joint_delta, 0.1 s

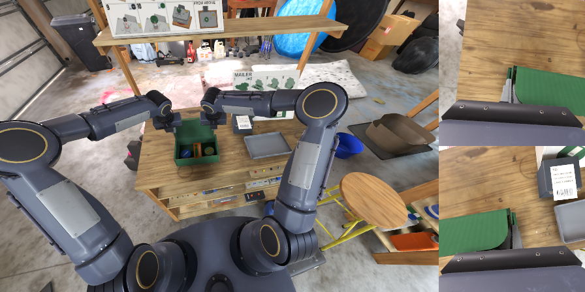R joints 1 38 34 90 -59 62 62, 560 -91 1052, 36 -5 -93, -15 -99 0, 2. L joints 4 39 35 86 -57 60 50, 580 105 1053, 36 0 -93, 2 -100 0, 2. Torso joints 554. Base. Head -12 52. Camera 49 -15 1561, 61 -12 -79, -20 -98 0

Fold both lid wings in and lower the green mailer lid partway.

R475453461620392402645498 L494444463630398376629499
